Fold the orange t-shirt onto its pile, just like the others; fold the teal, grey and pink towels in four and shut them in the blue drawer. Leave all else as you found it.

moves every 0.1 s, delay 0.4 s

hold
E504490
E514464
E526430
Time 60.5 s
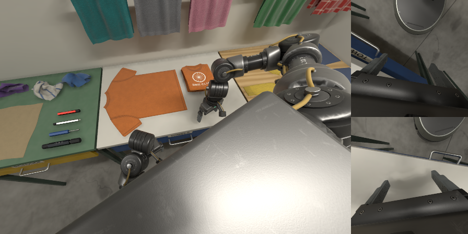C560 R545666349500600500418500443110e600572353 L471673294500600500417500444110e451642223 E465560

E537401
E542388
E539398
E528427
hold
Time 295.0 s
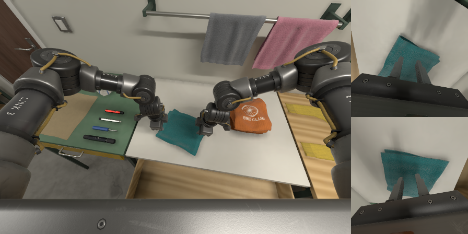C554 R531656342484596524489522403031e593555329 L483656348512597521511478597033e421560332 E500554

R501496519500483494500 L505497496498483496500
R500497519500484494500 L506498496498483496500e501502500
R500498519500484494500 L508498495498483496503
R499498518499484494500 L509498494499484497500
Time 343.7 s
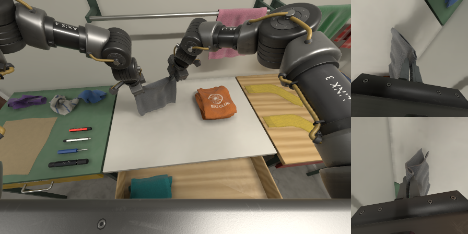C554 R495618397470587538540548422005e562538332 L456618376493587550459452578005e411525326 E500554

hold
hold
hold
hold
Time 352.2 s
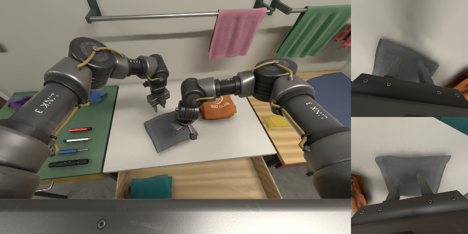C554 R505658339489598515420500440047e571567332 L479658375496600505580500559048e444555333 E500554

R500513499 L501513500
R501509500 L500510499e501513498
R500505500
L499502500
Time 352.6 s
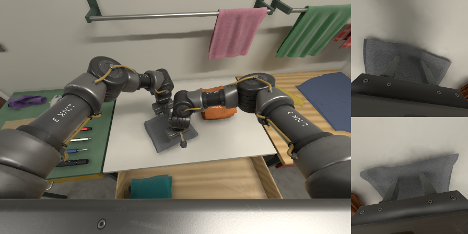C554 R501671338492599515411500454052e563578329 L483671373496600507589500546052e450566331 E500554

hold
hold
hold
hold
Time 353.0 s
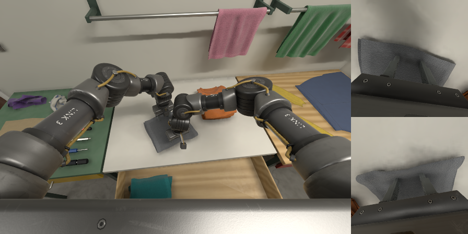C554 R501674338492599515411500453052e562580328 L483674373497600507589500546052e451571330 E500554

hold
L500500499
hold
hold
hold
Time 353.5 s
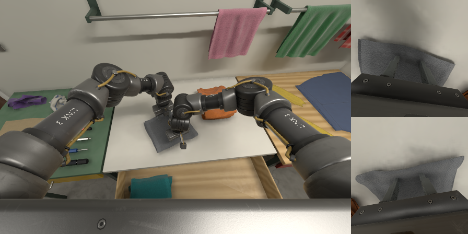C554 R501674338492599515411500453052e562580328 L483674373497600507589500546052e451571330 E500554

R500502500 L500501500
R500504500 L500503500
R500505499 L500505500
R500504500 L500505500
R500503500
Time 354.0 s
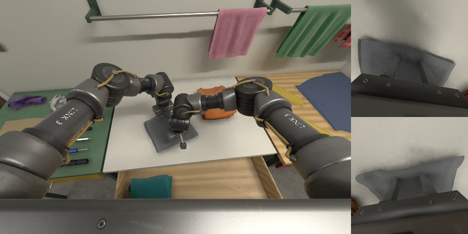C554 R501674338492599515411500453052e562580328 L483674373497600507589500546052e451571330 E500554

hold
hold
R500502500500500500497 L500502500500500500497
hold
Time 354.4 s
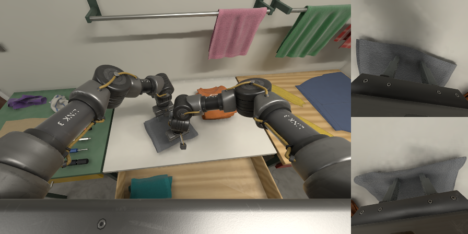C554 R501675339492599515411500454052e562581328 L483676373497600507589500546052e451572330 E500554

hold
L500502500500500500497
hold
hold
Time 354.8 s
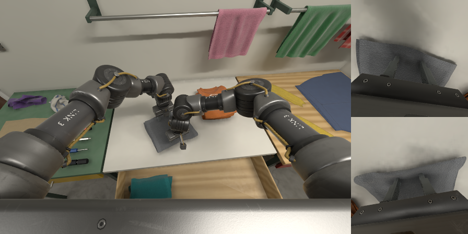C554 R501676339492599515411500454049e562582328 L483676373496600507589500546052e452572330 E500554

R501502500500500500495 L500502500500500500497
hold
R500502500500500500495
R500502500500500500497
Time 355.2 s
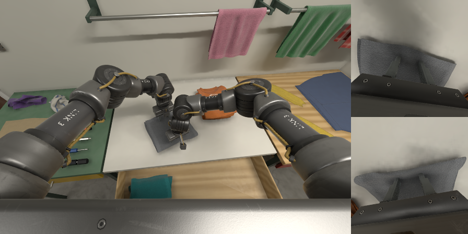C554 R501676339492599515411500454049e562582328 L483676373496600507589500546046e452572330 E500554

hold
R500502500500500500490
R501502500500500500497 L500502500500500500495
hold
